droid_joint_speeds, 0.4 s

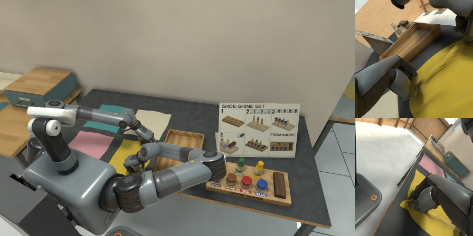R joints 76 64 -97 122 -76 31 137, 319 0 17, 0 3 -100, -16 99 3, 0, tips 17 37 124, 24 50 125, 6 47 123, -14 42 56. L joints 69 60 -80 113 95 -40 -23, 508 32 16, -1 -2 -100, -13 99 -2, 27, tips 17 -29 122, 26 -73 124, 6 -72 123, -13 -40 64. Torso joints 578. Base. Camera -183 -542 994, 67 35 -66, 44 -90 -3

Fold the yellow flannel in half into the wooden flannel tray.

[0.00, 0.00, 0.00, 0.00, 0.00, 0.00, 0.00, 1.00, 0.000, 0.000, 0.000, 0.000, 0.000, 0.000, 0.000, 0.000, 0.000, 0.000, 0.000, 0.000, 0.01, -0.03, 0.00, -0.02, -0.02, 0.00, 0.03, 0.95, -0.002, 0.019, 0.009, -0.001, 0.006, -0.001, 0.000, 0.007, 0.005, 0.000, 0.000, -0.010, 0.000, 0.000, 0.000, 0.000]
